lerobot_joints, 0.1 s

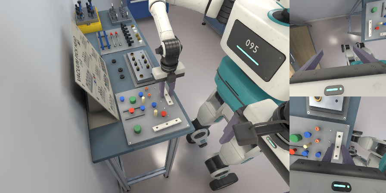R joints 101 42 -113 128 -93 73 -6, 337 -154 13, 0 0 -100, -100 0 0, 33. L joints 143 61 -115 119 -58 99 -125, 339 275 249, 0 0 -100, 0 -100 0, 128. Torso joints 360. Base. Camera 568 323 653, -16 -60 -78, -95 30 -4
{"right_j1.pos": 101.1, "right_j2.pos": 42.4, "right_j3.pos": -112.8, "right_j4.pos": 127.8, "right_j5.pos": -92.8, "right_j6.pos": 73.0, "right_j7.pos": -5.6, "right_grip.pos": 26, "left_j1.pos": 143.4, "left_j2.pos": 61.4, "left_j3.pos": -114.5, "left_j4.pos": 118.7, "left_j5.pos": -57.8, "left_j6.pos": 99.2, "left_j7.pos": -125.4, "left_grip.pos": 100, "t1.pos": 359.6, "forward.pos": 0.0, "left.pos": 0.0, "turn_left.pos": 0.0}

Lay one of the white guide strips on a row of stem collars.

{"right_j1.pos": 101.1, "right_j2.pos": 42.4, "right_j3.pos": -112.8, "right_j4.pos": 127.8, "right_j5.pos": -92.8, "right_j6.pos": 73.0, "right_j7.pos": -5.6, "right_grip.pos": 13, "left_j1.pos": 143.4, "left_j2.pos": 61.4, "left_j3.pos": -114.5, "left_j4.pos": 118.7, "left_j5.pos": -57.8, "left_j6.pos": 99.2, "left_j7.pos": -125.4, "left_grip.pos": 100, "t1.pos": 359.6, "forward.pos": -0.2, "left.pos": 0.0, "turn_left.pos": 0.0}
